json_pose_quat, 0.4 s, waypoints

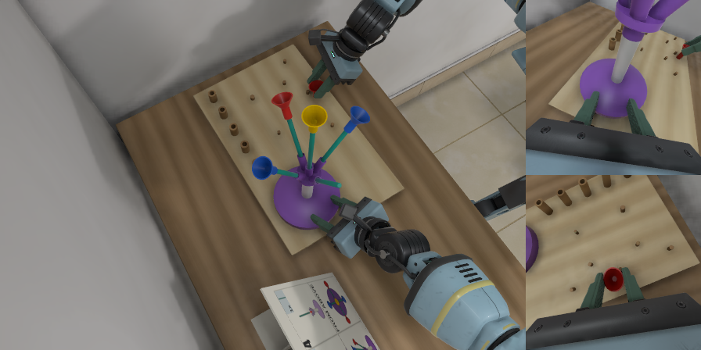R 468 -445 52, 50 -1 -87, 0 -100 1, 32. L 561 -156 49, 33 -71 -62, -91 -41 0, 49. Base. Camera 738 106 973, -8 -38 -92, -94 33 -6
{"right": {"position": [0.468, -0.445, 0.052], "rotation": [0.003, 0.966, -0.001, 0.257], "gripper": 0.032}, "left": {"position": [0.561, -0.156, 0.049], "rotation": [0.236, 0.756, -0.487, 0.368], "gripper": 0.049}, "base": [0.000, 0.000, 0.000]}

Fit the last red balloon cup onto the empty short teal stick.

{"right": {"position": [0.446, -0.370, 0.171], "rotation": [0.031, 0.965, 0.028, 0.260], "gripper": 0.027}, "left": {"position": [0.560, -0.156, 0.033], "rotation": [0.228, 0.762, -0.490, 0.356], "gripper": 0.050}}
